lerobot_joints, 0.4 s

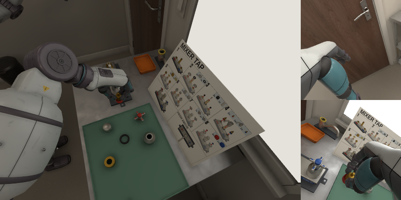R joints 142 68 -88 120 73 -79 56, 708 -296 167, 0 0 -100, 100 -4 0, 10, tips 21 42 153, 34 72 154, 9 72 154. L joints 90 67 -19 108 69 -97 24, 706 475 205, 0 0 -100, -100 0 0, 119, tips 22 14 152, 30 -130 154, 6 -130 154. Torso joints 279. Base. Camera 691 -611 618, 23 47 -85, 91 -41 2
{"right_j1.pos": 141.7, "right_j2.pos": 67.6, "right_j3.pos": -87.9, "right_j4.pos": 119.7, "right_j5.pos": 73.1, "right_j6.pos": -79.5, "right_j7.pos": 55.5, "right_grip.pos": 8, "right_thumb_x.pos": 21.3, "right_thumb_y.pos": 41.8, "right_thumb_z.pos": 152.7, "right_index_x.pos": 33.9, "right_index_y.pos": 72.5, "right_index_z.pos": 154.4, "right_middle_x.pos": 8.7, "right_middle_y.pos": 71.6, "right_middle_z.pos": 153.9, "left_j1.pos": 90.4, "left_j2.pos": 66.7, "left_j3.pos": -18.7, "left_j4.pos": 108.1, "left_j5.pos": 68.8, "left_j6.pos": -96.6, "left_j7.pos": 24.2, "left_grip.pos": 100, "left_thumb_x.pos": 21.5, "left_thumb_y.pos": 13.7, "left_thumb_z.pos": 151.9, "left_index_x.pos": 29.9, "left_index_y.pos": -129.7, "left_index_z.pos": 153.6, "left_middle_x.pos": 5.8, "left_middle_y.pos": -130.2, "left_middle_z.pos": 154.5, "t1.pos": 279.2, "forward.pos": 0.0, "left.pos": 0.0, "turn_left.pos": 0.0}

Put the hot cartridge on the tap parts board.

{"right_j1.pos": 140.2, "right_j2.pos": 77.6, "right_j3.pos": -90.3, "right_j4.pos": 117.5, "right_j5.pos": 73.5, "right_j6.pos": -72.9, "right_j7.pos": 44.4, "right_grip.pos": 0, "right_thumb_x.pos": 22.4, "right_thumb_y.pos": 51.3, "right_thumb_z.pos": 149.4, "right_index_x.pos": 32.6, "right_index_y.pos": 67.0, "right_index_z.pos": 152.8, "right_middle_x.pos": 8.3, "right_middle_y.pos": 67.9, "right_middle_z.pos": 151.8, "left_j1.pos": 90.5, "left_j2.pos": 66.7, "left_j3.pos": -18.8, "left_j4.pos": 108.1, "left_j5.pos": 68.8, "left_j6.pos": -96.7, "left_j7.pos": 24.2, "left_grip.pos": 100, "left_thumb_x.pos": 21.5, "left_thumb_y.pos": 13.7, "left_thumb_z.pos": 151.9, "left_index_x.pos": 29.9, "left_index_y.pos": -129.7, "left_index_z.pos": 153.6, "left_middle_x.pos": 5.8, "left_middle_y.pos": -130.2, "left_middle_z.pos": 154.5, "t1.pos": 278.6, "forward.pos": -0.1, "left.pos": 0.0, "turn_left.pos": 0.0}
